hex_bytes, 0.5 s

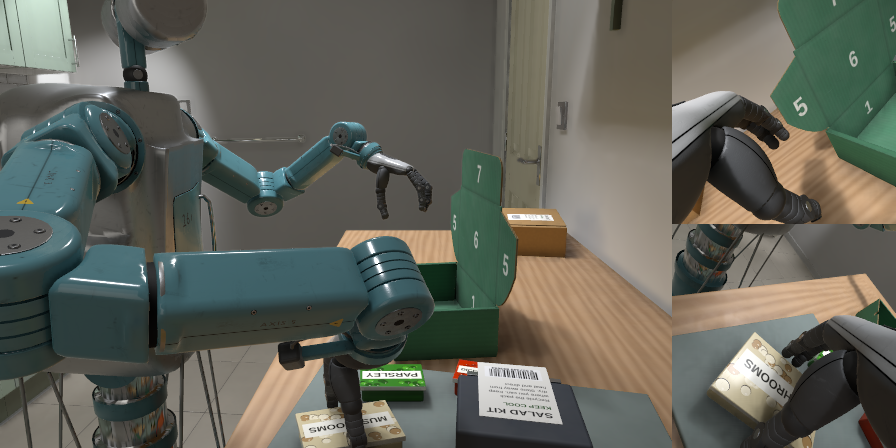R 0 343 517, 0 100 0, -21 0 98, 93, tips 15 -7 124, 21 101 126, 4 100 126. L 138 210 1092, 12 93 -34, -91 24 34, 70, tips 15 -5 125, 21 -89 125, 4 -89 125. Base. Camera 1230, -1 21 98, 100 4 0

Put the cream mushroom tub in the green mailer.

7FB80087380080080064C8038E28047FF71E80380073A80080080080080080080046B800800800800800800800800800800800800
